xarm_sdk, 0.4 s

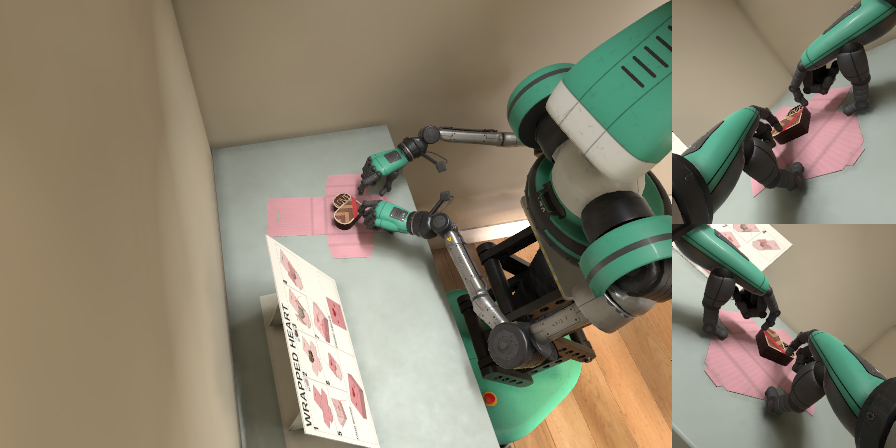R 402 -315 26, 47 18 -86, 81 30 50, 39, tips 22 10 116, 15 85 118, 6 44 74, -10 40 66, -21 39 59. L 418 -216 26, 40 -29 -87, -71 50 -50, 40, tips 24 -10 116, 15 -85 118, 6 -44 75, -10 -40 66, -21 -39 59. Base. Camera 667 625 1263, -10 -56 -82, -99 17 0
right.set_servo_cartesian([401.8, -315.1, 26.0, 149.7, -0.1, 110.2])
right.set_gripper_position(345)
right.move_thumb(22.1, 10.4, 116.3)
right.move_index(15.1, 85.2, 118.1)
right.move_middle(5.9, 43.6, 73.9)
right.move_ring(-10.1, 40.1, 65.8)
right.move_little(-21.2, 39.2, 59.3)
left.set_servo_cartesian([417.7, -215.8, 26.1, -150.3, -0.3, -125.5])
left.set_gripper_position(350)
left.move_thumb(24.1, -10.1, 116.5)
left.move_index(15.4, -85.5, 118.1)
left.move_middle(5.8, -43.7, 74.7)
left.move_ring(-10.0, -40.1, 66.5)
left.move_little(-21.4, -38.7, 59.3)
base.move(0.0, 0.0, 0.0)

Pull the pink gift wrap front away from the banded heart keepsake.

right.set_servo_cartesian([398.2, -319.2, 33.3, 151.7, -4.0, 108.9])
right.set_gripper_position(387)
right.move_thumb(19.6, 6.5, 116.8)
right.move_index(15.0, 84.7, 117.7)
right.move_middle(5.9, 43.6, 73.8)
right.move_ring(-10.2, 40.1, 65.7)
right.move_little(-21.5, 39.3, 58.4)
left.set_servo_cartesian([414.5, -210.5, 32.0, -151.1, -2.1, -124.2])
left.set_gripper_position(387)
left.move_thumb(20.7, -5.2, 116.8)
left.move_middle(5.8, -43.7, 74.1)
left.move_ring(-10.8, -40.2, 66.1)
left.move_little(-20.9, -38.7, 60.0)
base.move(-0.1, 0.2, 0.0)
